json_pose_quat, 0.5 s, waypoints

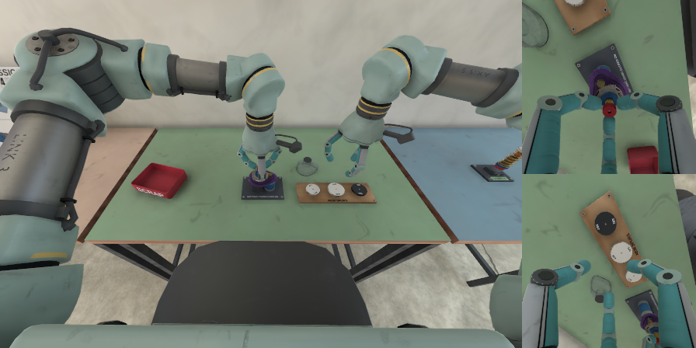R 458 -235 110, 0 0 -100, -50 86 0, 61, tips 0 -39 146, 33 19 147, -33 19 147. L 447 4 87, 0 0 -100, -100 -9 0, 24, tips 0 20 132, 17 -10 132, -17 -10 132. Base. Head 0 48. Camera 105 -1 455, 66 1 -75, 1 -100 0
{"right": {"position": [0.458, -0.235, 0.110], "rotation": [0.002, 0.261, -0.965, 0.000], "gripper": 0.061, "thumb": [0.000, -0.039, 0.146], "index": [0.033, 0.019, 0.147], "middle": [-0.033, 0.019, 0.147]}, "left": {"position": [0.447, 0.004, 0.087], "rotation": [0.002, 0.738, -0.675, 0.000], "gripper": 0.024, "thumb": [0.000, 0.020, 0.132], "index": [0.017, -0.010, 0.132], "middle": [-0.017, -0.010, 0.132]}, "base": [0.000, 0.000, 0.000], "head": [0.008, 0.840]}

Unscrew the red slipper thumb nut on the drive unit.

{"right": {"thumb": [0.000, -0.040, 0.147], "middle": [-0.034, 0.019, 0.147]}, "left": {"position": [0.446, 0.003, 0.088], "rotation": [0.000, 0.430, -0.903, -0.001], "index": [0.018, -0.010, 0.132]}}
